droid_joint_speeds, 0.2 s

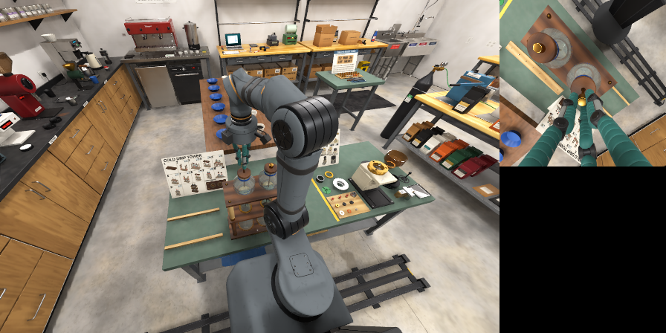R joints 1 -18 -2 104 -28 92 -99, 473 69 578, 3 -1 -100, -100 1 -3, 17. Torso joints 980. Base. Camera 18 151 1054, 66 -16 -73, -23 -97 0

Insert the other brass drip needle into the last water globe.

[0.00, 0.00, 0.03, 0.28, 0.15, -0.39, 0.16, 0.93, 0.000, 0.000, 0.000, 0.00]
